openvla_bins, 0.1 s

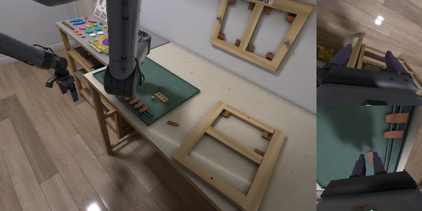R -145 -143 915, -6 72 70, -62 52 -59, 24. L -503 -59 1028, -6 72 69, -81 -44 38, 94. Base. Camera 1395, 6 -72 -69

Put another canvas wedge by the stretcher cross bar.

128 133 133 128 128 128 66 128 128 128 128 128 128 255 128 128 128
